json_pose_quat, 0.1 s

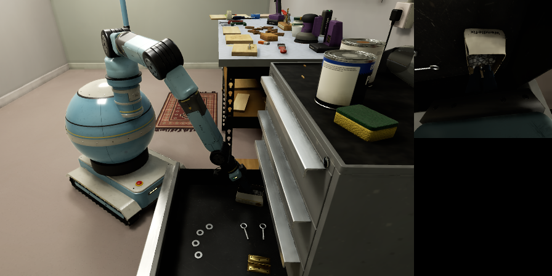R 923 18 79, 47 33 -82, -57 82 0, 11. Camera 1328 -827 879, -52 69 -51, 80 59 -1
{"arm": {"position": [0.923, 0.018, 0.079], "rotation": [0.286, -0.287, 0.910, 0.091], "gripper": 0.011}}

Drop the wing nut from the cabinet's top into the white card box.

{"arm": {"position": [0.930, 0.023, 0.067], "rotation": [0.287, -0.286, 0.910, 0.090], "gripper": 0.000}}
